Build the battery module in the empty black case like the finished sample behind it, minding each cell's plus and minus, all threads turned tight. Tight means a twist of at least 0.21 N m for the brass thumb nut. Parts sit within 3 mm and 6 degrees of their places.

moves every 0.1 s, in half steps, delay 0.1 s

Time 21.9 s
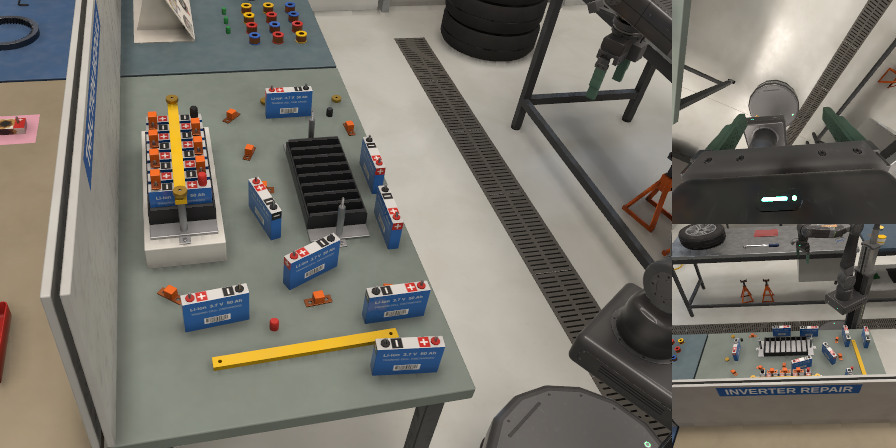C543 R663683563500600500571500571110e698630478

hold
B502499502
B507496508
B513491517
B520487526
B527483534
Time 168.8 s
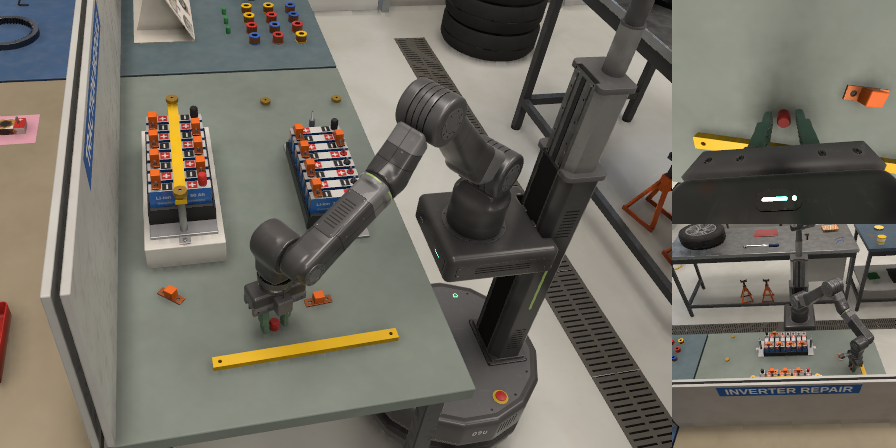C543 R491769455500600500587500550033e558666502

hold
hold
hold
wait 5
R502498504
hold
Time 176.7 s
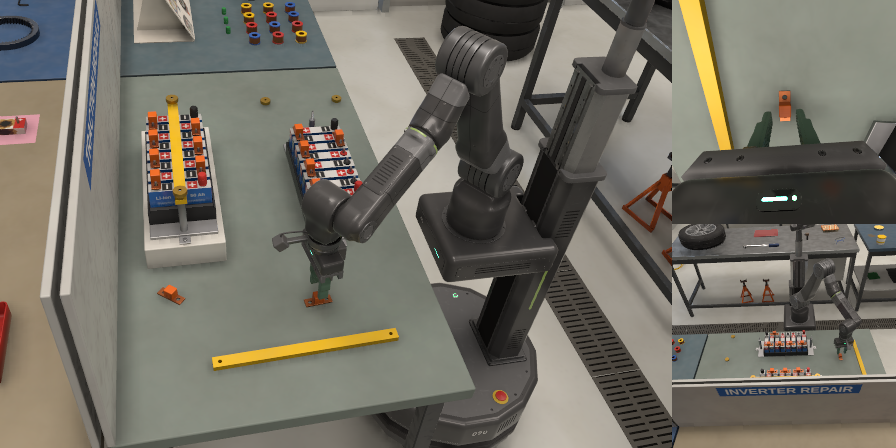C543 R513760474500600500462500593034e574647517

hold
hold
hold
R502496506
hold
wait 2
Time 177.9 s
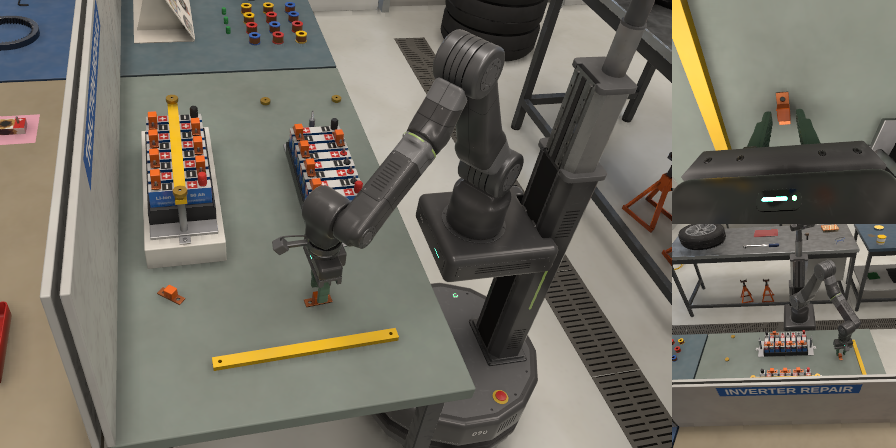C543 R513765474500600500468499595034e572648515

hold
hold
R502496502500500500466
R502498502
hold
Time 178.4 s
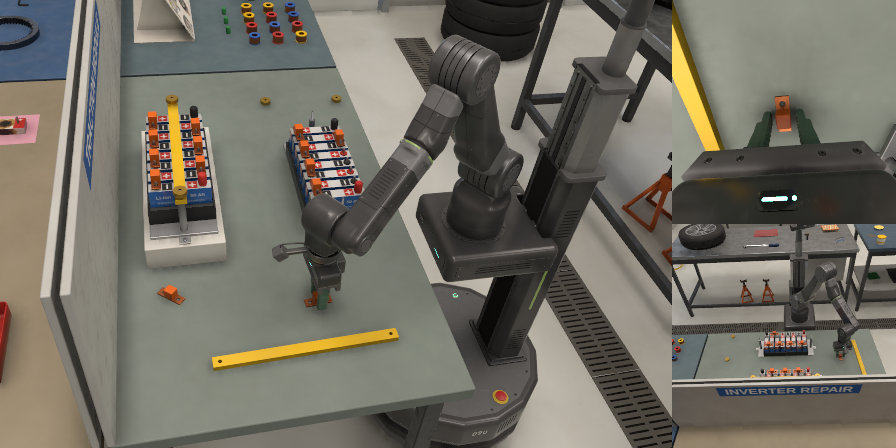C543 R513769474500600500469500595033e571650514

hold
hold
hold
R500474502
R502446504500498500500
R505416518500490500500
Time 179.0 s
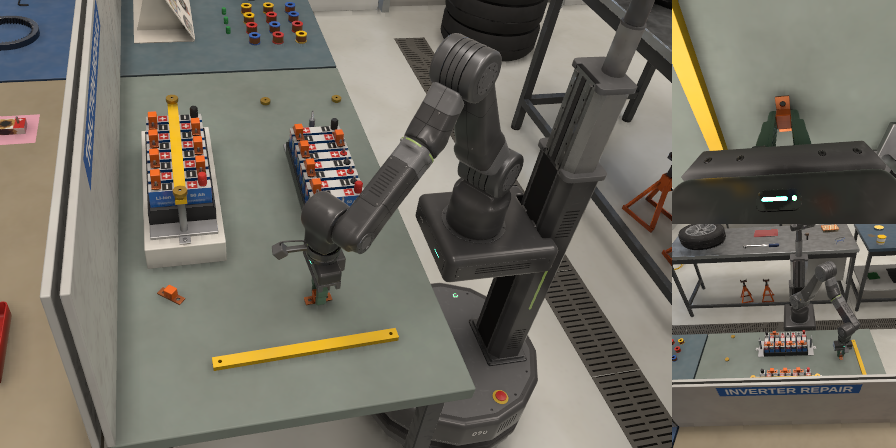C543 R513765474500600500469500595019e572649515

R509400534500482500500
R513400558500472500500
R517412577500460500500
R522432595500450500500
R525446605500444500500
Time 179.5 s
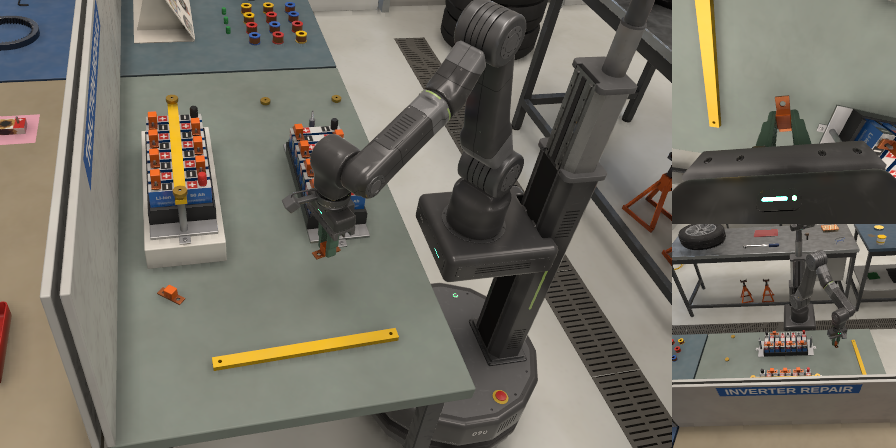C543 R516741488500600499445500584019e583639530

R527462611502440500500
R527472615502438500500
R527482619502436500500
R527488619502436500500
R527490619502436500500
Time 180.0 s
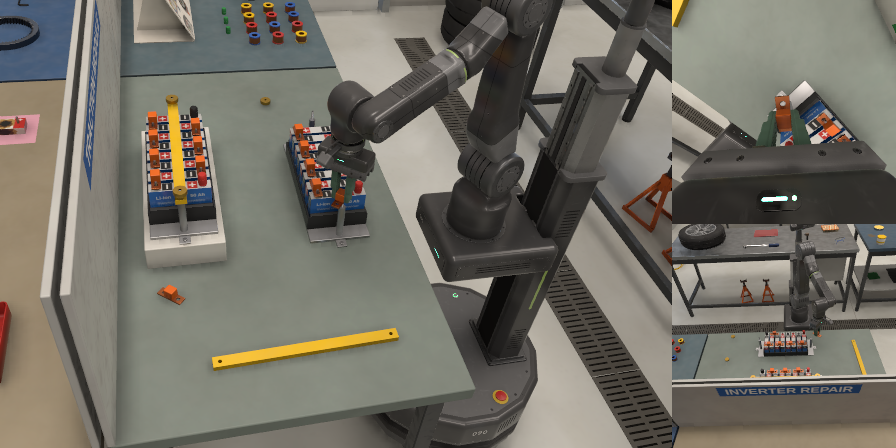C543 R523733519500600500408500540019e597632549

R525494619502436500500
R525506615502438500500
R525518607502442500500
R517532575502458502500
R508540540500478502500
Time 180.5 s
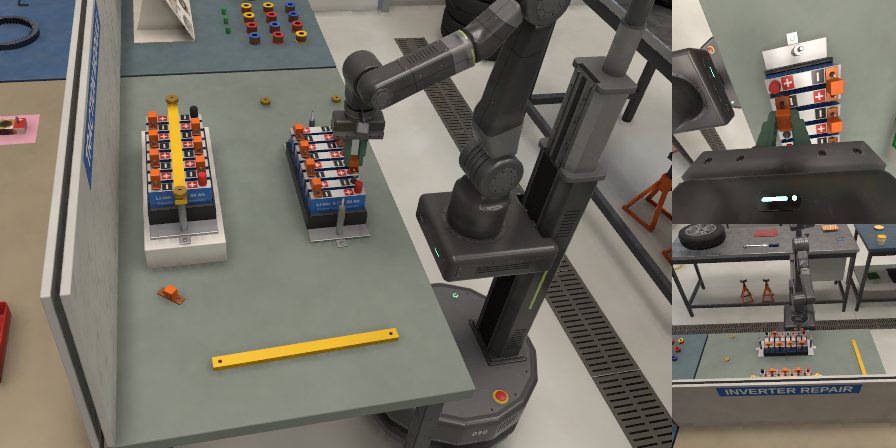C543 R530734549500600500401500484019e609630559

R503528514
R500510502
R500500500502500500500
hold
hold
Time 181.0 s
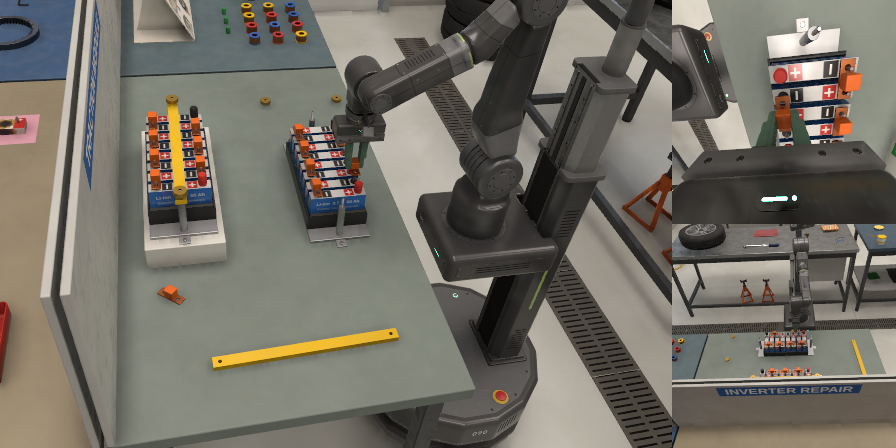C543 R530739552499600500402500478019e608630558

hold
hold
R500502498
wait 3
R500504500500498500500
R498510500
R498516500
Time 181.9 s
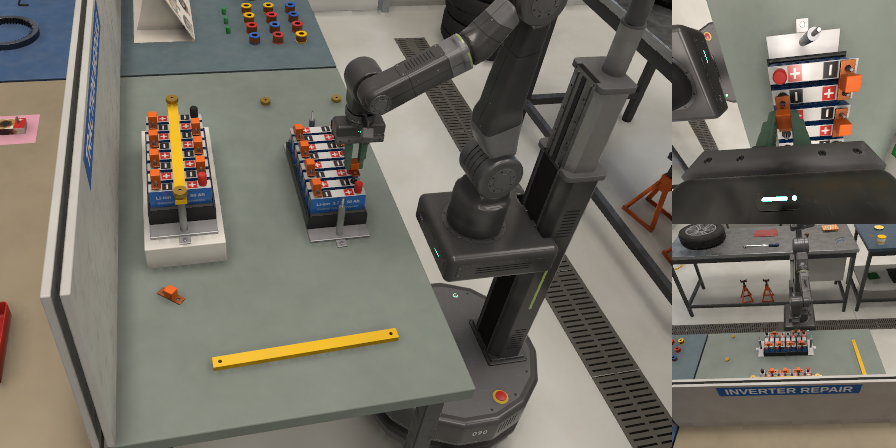C543 R530740552500600500403500478019e607630558

R500518500
R502518500
R502518500
hold
R500504500
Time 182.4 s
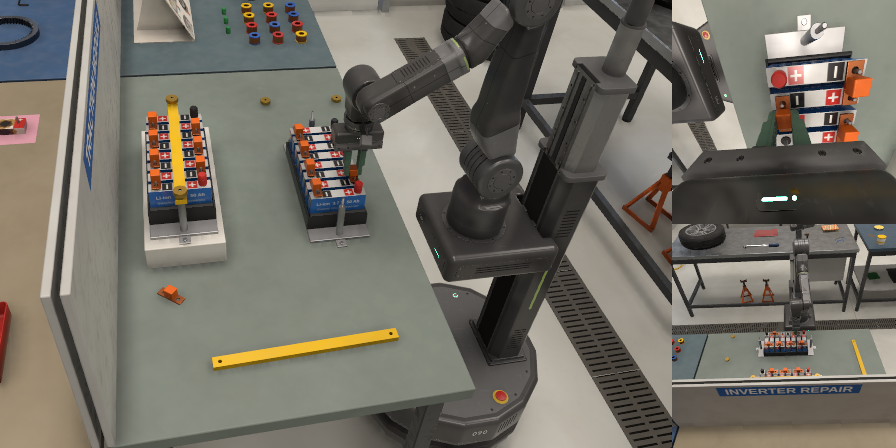C543 R530745552500600500403500477019e604631557

hold
hold
R500502500498500500510
R500502500498500500508
hold
hold
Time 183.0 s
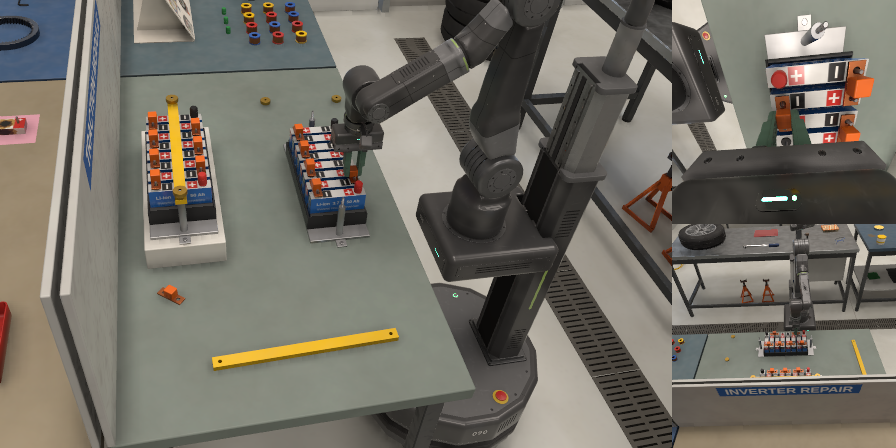C543 R530745552500600500403500478027e604631557

hold
hold
R500488500
R500466500
R490450490500496500507
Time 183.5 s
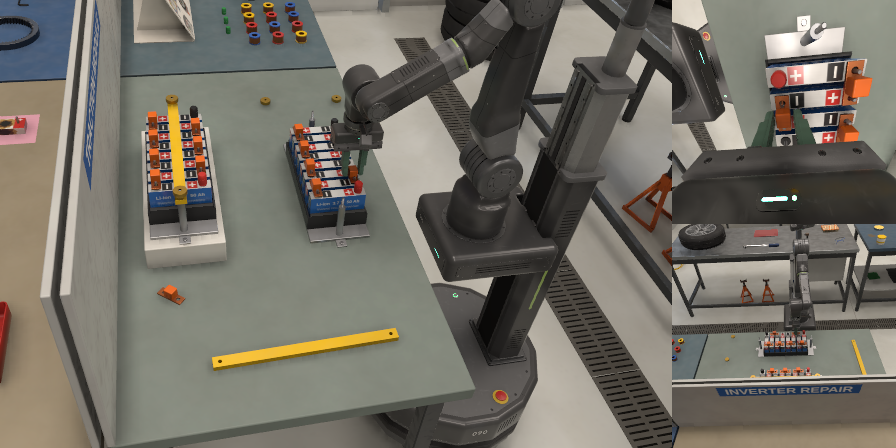C543 R530743552500600500403500477027e604631557

R469444473502492502500
R446456452502486502500
R425482435502480502500
R415504426502478502500
R413514424502476504500
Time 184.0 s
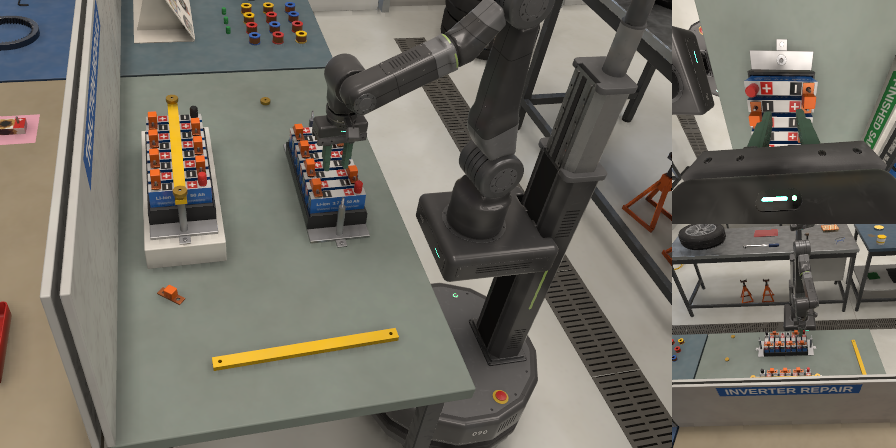C543 R516734540498600501406499466034e600631555

R413518424502476504500
R413520424502478504500
R413520424500478504500
R415518424500476504500
R415518424502476504500
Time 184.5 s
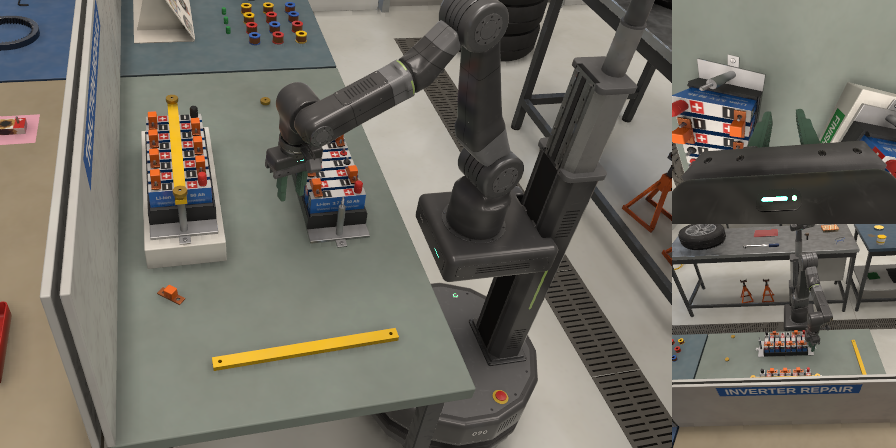C543 R492739519495600503416498446034e577638542

R415518426502478504500
R415518426502478504500
R413518426502476504500
R415518426502476504500
R415518426502478504500
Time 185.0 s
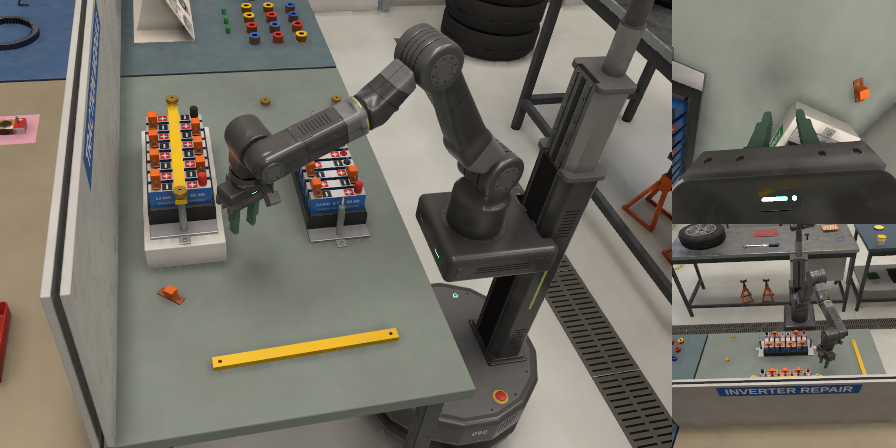C543 R469744497492600505430498429034e557652527

R415518426504478504500
R415520426504478504500
R417526430502478504500
R419534438502480502500
R436542451502484502500
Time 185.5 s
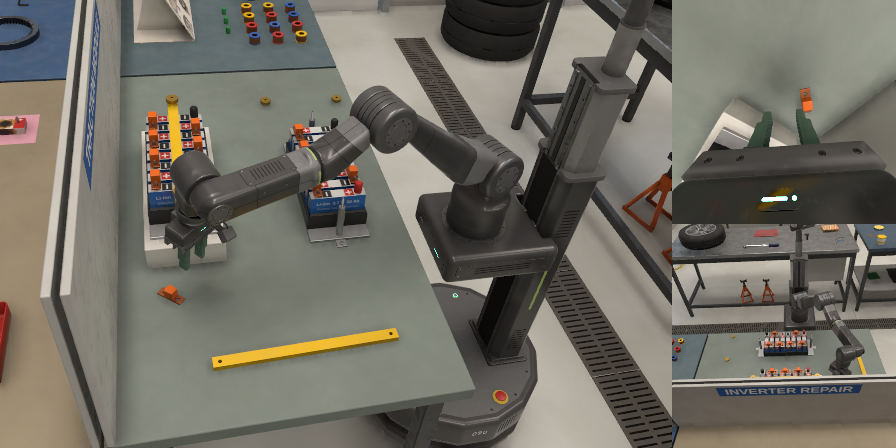C543 R445750477489599506446499416034e538677511

R461548472500490502500
R482534491
R494514500500498502500
R498502502
hold
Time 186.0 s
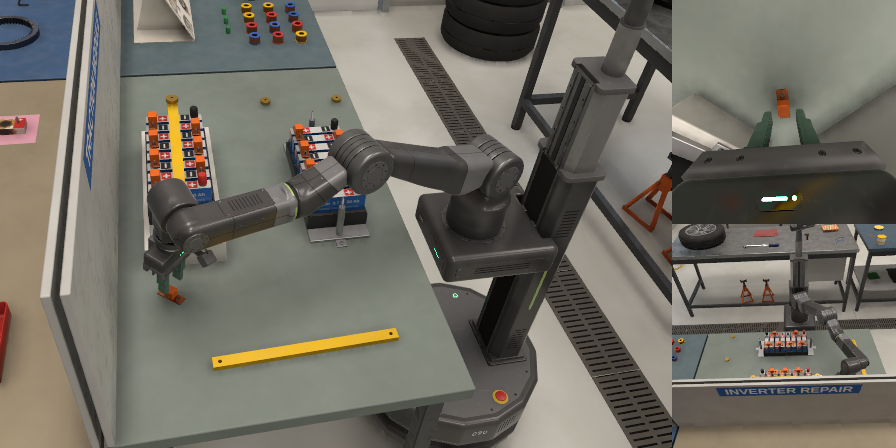C543 R437759471488599507452500412034e529698504

hold
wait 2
R504496504
hold
R504496504
hold
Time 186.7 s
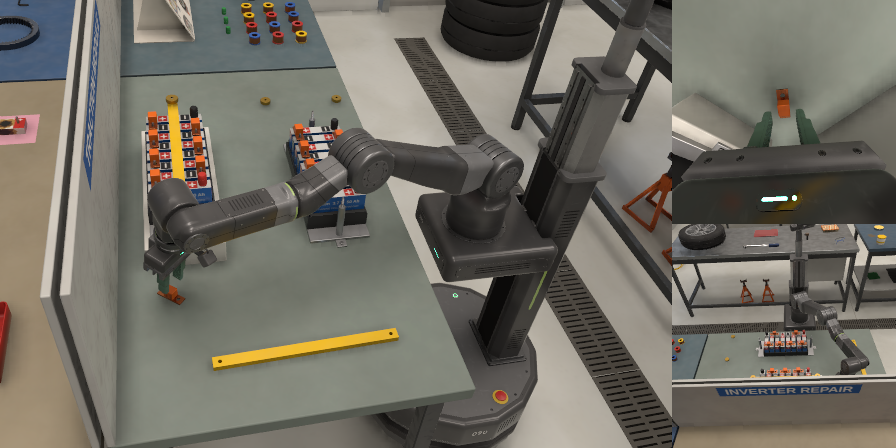C543 R437759471488599507452500412034e529698504

hold
R498516504
R496536506498498500500
R496544506
R496536504
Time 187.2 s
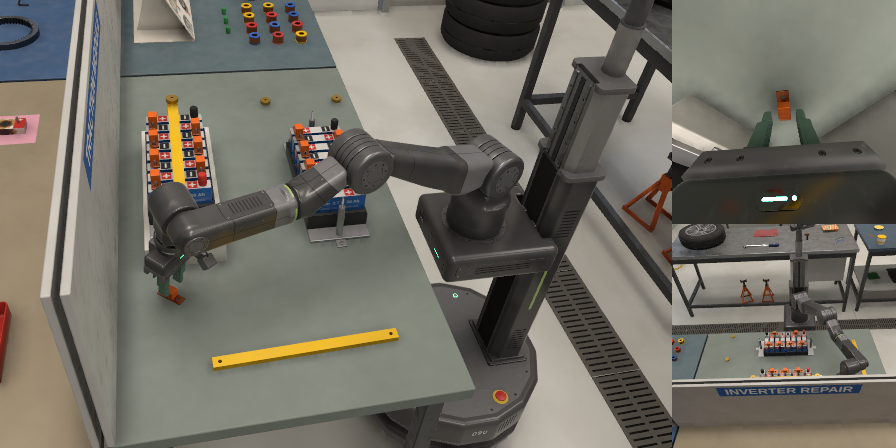C543 R437763472488599506453500412034e529698505

R498522504
hold
hold
R502496502500500500466
hold
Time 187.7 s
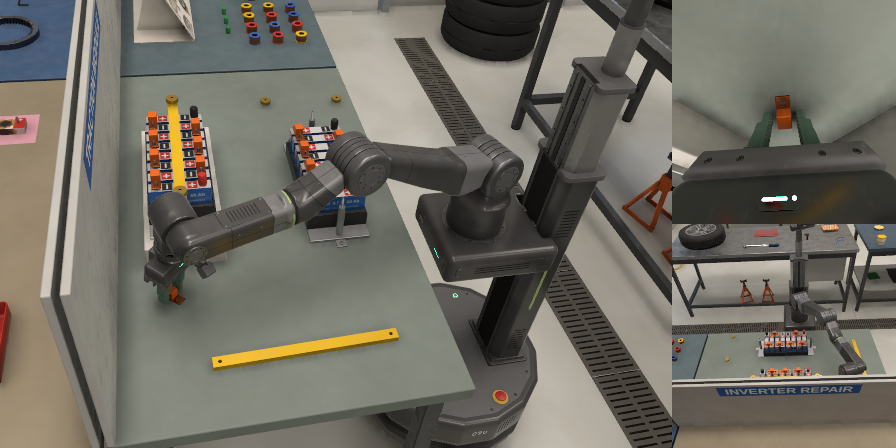C543 R436769472488599506453499412034e528700505

hold
hold
hold
hold
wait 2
R506476502
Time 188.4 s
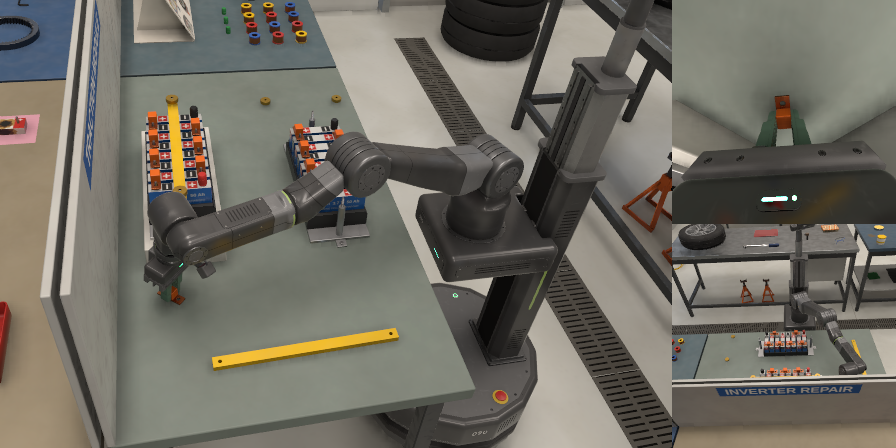C543 R436769472488599506453500412019e528700505

R512448501
R525420511500502502500
R537410526500506500500
R554412546500512498500
R567428563500518498500
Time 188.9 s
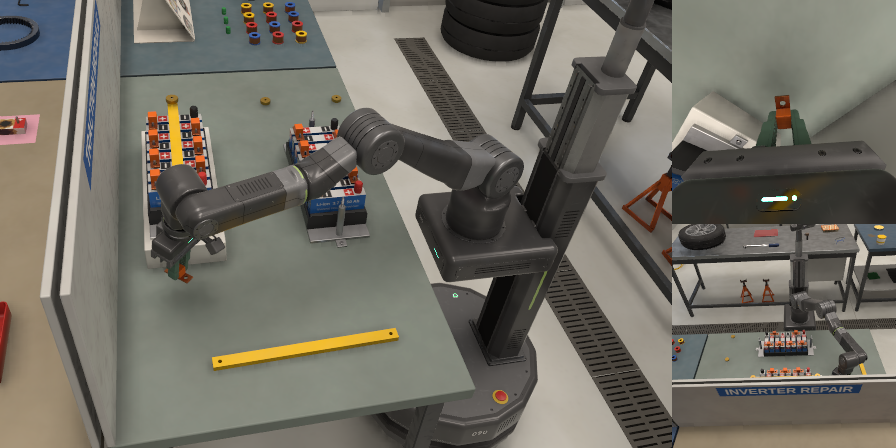C543 R442752476488599506450499413019e533688507

R573446575500520500500
R578460583500520500500
R578472587500520498500
R580480589500522498500
R580486589500522498500
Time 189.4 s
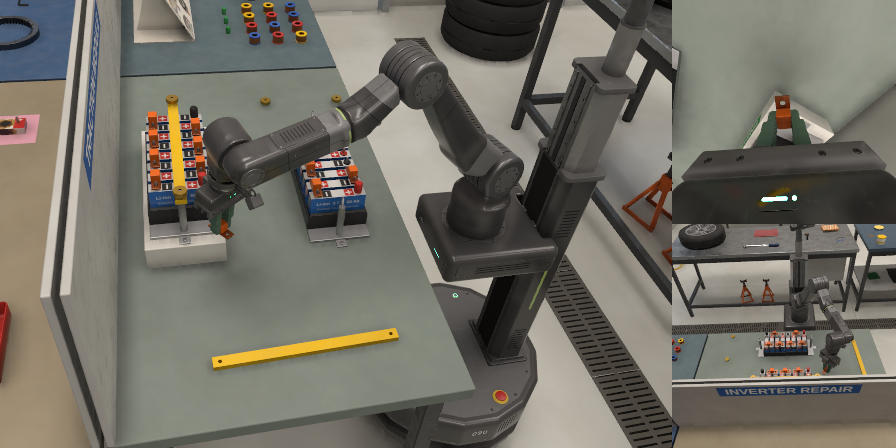C543 R462740497489599508435499424019e550659522

R580486589500522498500
R580486589500522498500
R578486589500522498500
R578486587502522500500
R578486589502522500500
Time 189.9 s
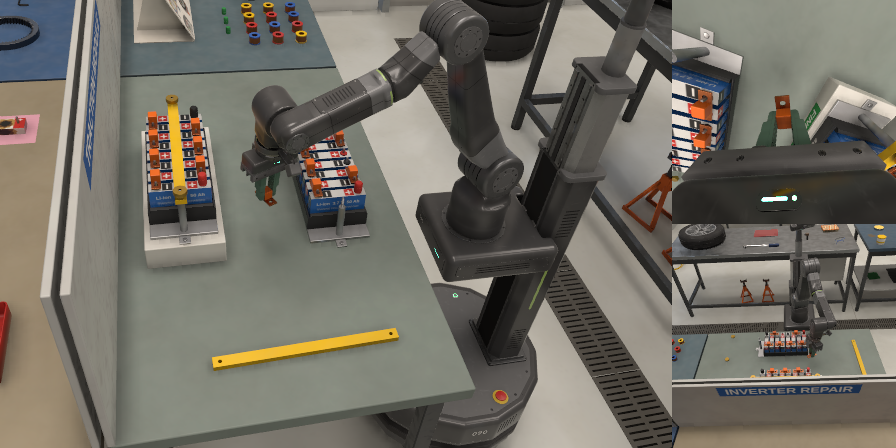C543 R483737521492599509420499440019e568643537

R580486589500522500500
R580486589500522498500
R578486587502522498500
R578486587502522500500
R578486587502522500500
